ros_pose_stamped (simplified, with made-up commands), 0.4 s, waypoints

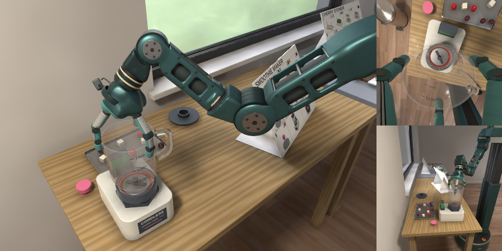R 458 400 285, 7 2 -100, -31 -95 -4, 125, tips 0 -71 153, 61 35 153, -62 36 152. Base. Camera -82 641 742, 63 -50 -59, -63 -77 -2
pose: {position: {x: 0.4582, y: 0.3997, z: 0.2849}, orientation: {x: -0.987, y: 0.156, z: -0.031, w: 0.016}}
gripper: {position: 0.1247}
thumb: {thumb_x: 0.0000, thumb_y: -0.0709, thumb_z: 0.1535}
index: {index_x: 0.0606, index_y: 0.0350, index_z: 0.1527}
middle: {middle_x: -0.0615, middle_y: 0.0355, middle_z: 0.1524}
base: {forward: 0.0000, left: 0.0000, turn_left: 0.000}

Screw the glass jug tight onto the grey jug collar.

pose: {position: {x: 0.4578, y: 0.3992, z: 0.2847}, orientation: {x: -0.981, y: 0.193, z: -0.031, w: 0.019}}
gripper: {position: 0.1320}
thumb: {thumb_x: 0.0000, thumb_y: -0.0759, thumb_z: 0.1532}
index: {index_x: 0.0657, index_y: 0.0379, index_z: 0.1525}
middle: {middle_x: -0.0657, middle_y: 0.0382, middle_z: 0.1522}
base: {forward: 0.0000, left: 0.0000, turn_left: -0.001}
